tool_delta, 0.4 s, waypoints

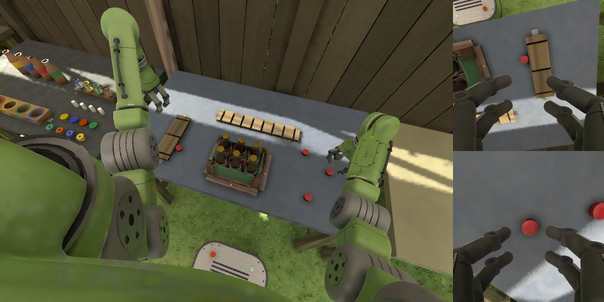R 467 721 370, -1 100 0, -45 0 89, 41, tips 18 -29 147, 18 29 147, -18 29 147, -18 -29 147. L -256 501 501, 1 100 0, -86 0 52, 42, tips 19 29 147, 18 -29 147, -18 -29 147, -18 29 146. Base. Camera 814, 0 85 52, 100 0 0

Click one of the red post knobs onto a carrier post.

R501501538500499500500t500500500i500499500m500500500r500500500 L500501500500500500501t500500500i500500500m500499500r500500500 B500500500
